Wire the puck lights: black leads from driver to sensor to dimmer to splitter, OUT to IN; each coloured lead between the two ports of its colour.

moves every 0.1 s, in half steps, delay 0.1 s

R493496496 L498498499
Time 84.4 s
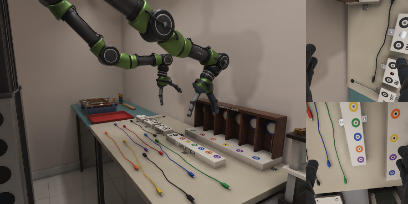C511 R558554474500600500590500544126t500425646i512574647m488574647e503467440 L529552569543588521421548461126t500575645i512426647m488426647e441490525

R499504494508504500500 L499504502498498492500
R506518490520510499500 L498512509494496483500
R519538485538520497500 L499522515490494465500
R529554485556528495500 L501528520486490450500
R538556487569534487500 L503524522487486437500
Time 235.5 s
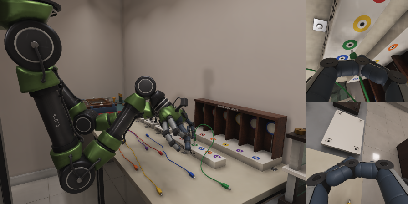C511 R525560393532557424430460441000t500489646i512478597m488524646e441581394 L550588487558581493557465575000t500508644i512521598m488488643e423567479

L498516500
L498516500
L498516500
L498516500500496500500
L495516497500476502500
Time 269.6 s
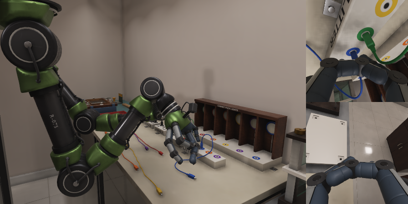C511 R525560373516557420420460456000t500489646i512478597m488524646e443581391 L551588478558581492557467575000t500511646i512521597m488476647e424566476

L380420533523498517500
L381432543531498525500
L384446555537498532500
L387460567538498536500
R497500505 L390470574539498540500
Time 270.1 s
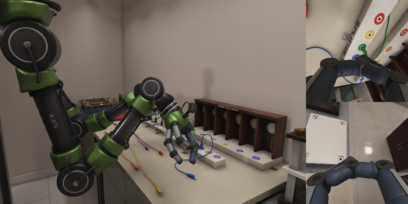C511 R525560373516557420420460456000t500489646i512478597m488524646e443581391 L524572488545589509561462570000t500511646i512521597m488476647e413573477

R498504525 L393478577540498544500
R500510551500496500500 L396482579538500546500
R503518588498490500500 L398486578535502551500
R502524617498484499500 L400486580534504554500
R502526635498476499500 L402486579530506555500
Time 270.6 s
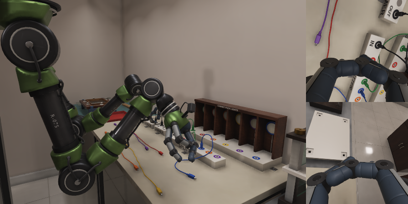C511 R525561380518557420421460454000t500489646i512478597m488524646e442581392 L503568503519593531572465560000t500511646i512521597m488476647e410574478

R502528642500472498500 L402486579528506555500
R502530642500468500500 L402488579525508554500
R501530640502466500500 L400488580522510554500
R503534639502466500500 L400488580518514555500
R504542635502466500500 L398488580516516556500
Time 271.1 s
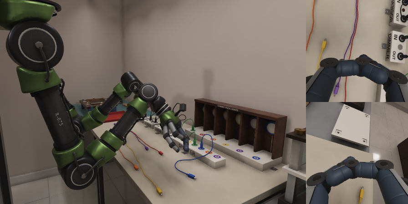C511 R526568410534556424431460440000t500489646i512478597m488524646e441581398 L482566520486586549585485551000t500511646i512521597m488476647e408575482

R506560624502468500500 L397488583513516554500
R508580609502470501500 L395488583511518553500
R510592576502474501500 L393488584508518550500
R511596545502480501500 L391486584506520548500
R508584517 L387486587505520544500
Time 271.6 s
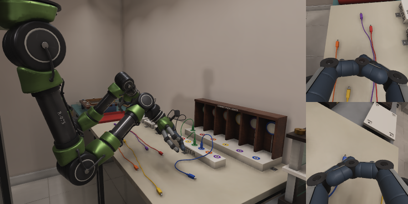C511 R528581435550556434446460426000t500489646i512478597m488524646e439580401 L459563538461570560590516539000t500511646i512521597m488476647e401578486

R506566501 L387486587501518539500
R503538497 L396488581501514529500
R501518498 L408488572500508518500
L425490557
L444492542
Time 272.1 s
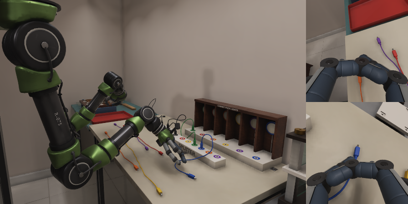C511 R530594437553557437450460423000t500489646i512478597m488524646e436581398 L437561556452558566588539529000t500511646i512521597m488476647e390580489

L467494525
L484496510502500500500
hold
hold
hold
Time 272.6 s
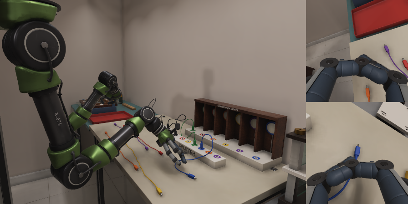C511 R530594437553557437450460423000t500489646i512478597m488524646e436581398 L429560562452557566587540529000t500511646i512521597m488476647e387581490

hold
hold
R499498496
L499500496
hold
R500500498
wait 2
R505502495
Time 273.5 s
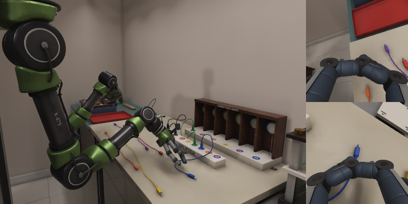C511 R530594437553557437450460423000t500489646i512478597m488524646e436581398 L430560562452557566587540529000t500511646i512521597m488476647e387581490

R509506487
R518512479
R522518474500498500500
R526522471
R524526473
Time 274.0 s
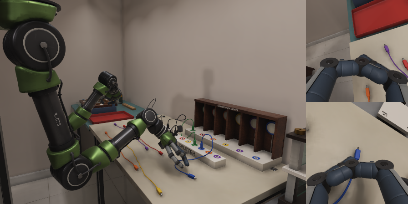C511 R533596434553557437451460423000t500489646i512478597m488524646e436581397 L430560562452557566587540529000t500511646i512521597m488476647e387581490

R519528477
R515528484
R508524490
R502520493
hold
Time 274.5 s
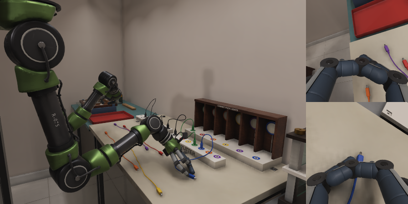C511 R537602430553557437451460422000t500489646i512478597m488524646e436582395 L430560562452557566587540529000t500511646i512521597m488476647e387581490

R500506498
R500504498500500500500t500498500
Rt500497500
R497504497t500495501
Rt500493502
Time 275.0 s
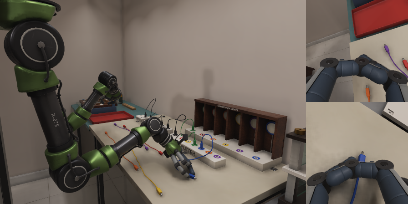C511 R538603430554557438451461422000t500491644i512478597m488524646e436582395 L429560562452557566587540529000t500511646i512521597m488476647e387581490

Rt500497501m500485499
Rt500497501m500477491
Rm500477491
Rt500508498m500478489
Rt500517492m500479488
